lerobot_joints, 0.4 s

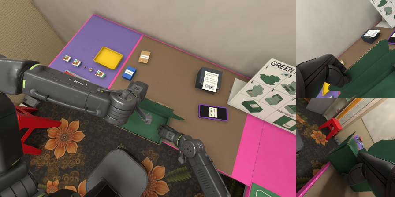R joints 76 35 -98 90 114 -40 -75, 497 -24 819, 22 16 -96, -31 95 9, 5, tips 12 37 102, 18 54 105, 3 55 105, -11 55 102, -23 55 92. L joints 133 36 -124 116 78 -71 96, 516 142 1053, 3 1 -100, -96 -29 -3, 0, tips 13 -31 104, 18 -41 105, 4 -42 104, -10 -42 102, -22 -41 91. Torso joints 681. Base. Camera 390 22 1556, 26 18 -95, 64 -77 2
{"right_j1.pos": 75.6, "right_j2.pos": 34.8, "right_j3.pos": -98.2, "right_j4.pos": 90.2, "right_j5.pos": 113.7, "right_j6.pos": -40.4, "right_j7.pos": -75.5, "right_grip.pos": 6, "right_thumb_x.pos": 12.3, "right_thumb_y.pos": 36.5, "right_thumb_z.pos": 102.0, "right_index_x.pos": 17.7, "right_index_y.pos": 53.8, "right_index_z.pos": 105.1, "right_middle_x.pos": 3.3, "right_middle_y.pos": 54.6, "right_middle_z.pos": 104.8, "right_ring_x.pos": -10.6, "right_ring_y.pos": 54.9, "right_ring_z.pos": 101.8, "right_little_x.pos": -23.4, "right_little_y.pos": 55.1, "right_little_z.pos": 92.0, "left_j1.pos": 132.6, "left_j2.pos": 35.7, "left_j3.pos": -124.1, "left_j4.pos": 116.4, "left_j5.pos": 77.6, "left_j6.pos": -70.6, "left_j7.pos": 96.2, "left_grip.pos": 0, "left_thumb_x.pos": 13.3, "left_thumb_y.pos": -30.6, "left_thumb_z.pos": 104.4, "left_index_x.pos": 17.6, "left_index_y.pos": -41.3, "left_index_z.pos": 105.2, "left_middle_x.pos": 3.6, "left_middle_y.pos": -42.1, "left_middle_z.pos": 104.2, "left_ring_x.pos": -10.2, "left_ring_y.pos": -41.5, "left_ring_z.pos": 102.3, "left_little_x.pos": -21.6, "left_little_y.pos": -40.9, "left_little_z.pos": 90.7, "t1.pos": 681.0, "forward.pos": 0.0, "left.pos": 0.0, "turn_left.pos": 0.0}

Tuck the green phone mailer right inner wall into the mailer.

{"right_j1.pos": 78.9, "right_j2.pos": 34.9, "right_j3.pos": -101.1, "right_j4.pos": 92.5, "right_j5.pos": 111.3, "right_j6.pos": -39.2, "right_j7.pos": -71.1, "right_grip.pos": 9, "right_thumb_x.pos": 12.1, "right_thumb_y.pos": 34.7, "right_thumb_z.pos": 102.1, "right_index_x.pos": 17.8, "right_index_y.pos": 55.1, "right_index_z.pos": 105.1, "right_middle_x.pos": 3.3, "right_middle_y.pos": 55.8, "right_middle_z.pos": 105.0, "right_ring_x.pos": -10.6, "right_ring_y.pos": 56.1, "right_ring_z.pos": 101.9, "right_little_x.pos": -23.4, "right_little_y.pos": 56.3, "right_little_z.pos": 92.1, "left_j1.pos": 133.1, "left_j2.pos": 35.7, "left_j3.pos": -123.8, "left_j4.pos": 116.4, "left_j5.pos": 78.2, "left_j6.pos": -71.0, "left_j7.pos": 95.9, "left_grip.pos": 1, "left_thumb_x.pos": 13.3, "left_thumb_y.pos": -29.6, "left_thumb_z.pos": 104.4, "left_index_x.pos": 17.7, "left_index_y.pos": -42.4, "left_index_z.pos": 105.2, "left_middle_x.pos": 3.6, "left_middle_y.pos": -43.2, "left_middle_z.pos": 104.4, "left_ring_x.pos": -10.3, "left_ring_y.pos": -42.6, "left_ring_z.pos": 102.3, "left_little_x.pos": -21.6, "left_little_y.pos": -41.9, "left_little_z.pos": 90.7, "t1.pos": 680.5, "forward.pos": 0.0, "left.pos": 0.0, "turn_left.pos": 0.0}
